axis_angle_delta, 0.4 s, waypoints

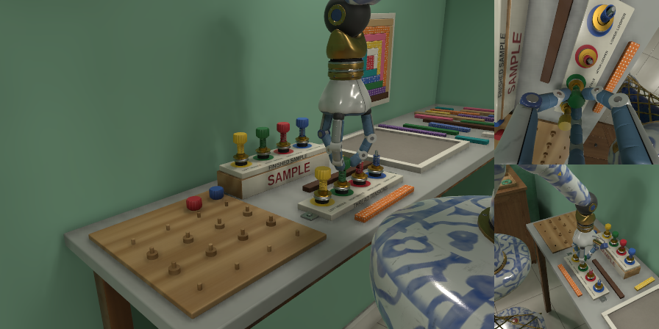R 432 -63 75, -1 -1 -100, -100 0 1, 20, tips 0 -18 145, 15 8 145, -16 9 146. Base. Camera -80 468 314, 80 -51 -32, -54 -84 -4

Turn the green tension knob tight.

position: 0.0 0.0 0.2; rotation: 0.00 -0.01 -1.00 38.8; gripper: 0.5; thumb: 0.0 1.9 -1.0; index: -2.2 -1.3 -1.5; middle: 2.5 -1.3 -1.6
base: 0.1 0.1 0.0
